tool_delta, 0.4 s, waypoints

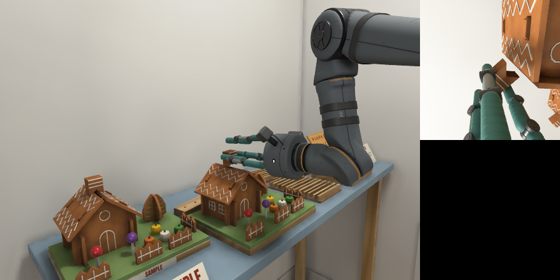R 51 175 737, -69 7 72, 5 100 -5, 38. Base. Camera 381, -1 19 98, 100 4 0

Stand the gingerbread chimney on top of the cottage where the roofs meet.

R500508501500500500497 B501500500
